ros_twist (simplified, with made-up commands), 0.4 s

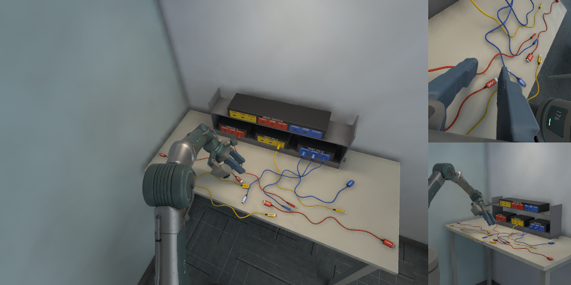R 642 32 78, 4 -62 -78, -94 -29 18, 43. Base. Camera 139 -175 945, 54 34 -77, 38 -91 -13

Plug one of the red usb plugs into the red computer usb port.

twist: {linear: {x: -0.031, y: 0.059, z: -0.020}, angular: {x: -0.57, y: -0.07, z: -0.46}}
gripper: {position: 0.048}
cmd_vel: {linear: {x: 0.000, y: 0.000}, angular: {z: 0.000}}
